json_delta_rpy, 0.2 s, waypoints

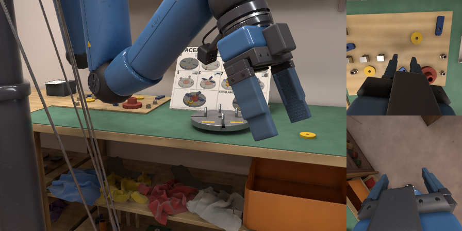R 197 -576 224, 14 -43 -89, -95 -31 0, 94. L 390 592 115, 30 15 -94, 47 -88 1, 36. Base. Camera -117 -852 337, 46 85 -26, 88 -48 -1

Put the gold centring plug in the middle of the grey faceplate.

{"right": {"position": {"x": 0.0, "y": 0.1, "z": 0.1}}, "left": {"position": {"x": -15.5, "y": 66.0, "z": -2.4}, "rotation": {"roll": 1.9, "pitch": -1.7, "yaw": 11.0}}, "base": {"forward": 0.0, "left": 0.1, "turn_left": 0.0}}
